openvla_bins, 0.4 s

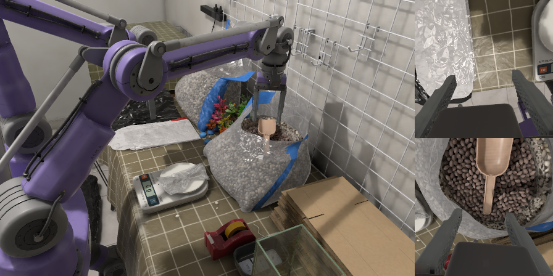R 181 -62 949, -1 85 53, 99 10 -14, 61. L -194 -100 1063, -1 82 57, 29 54 -79, 80. Camera 704, 0 -83 -56

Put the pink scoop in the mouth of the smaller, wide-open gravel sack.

90 113 82 135 154 144 255 128 128 128 128 128 128 255
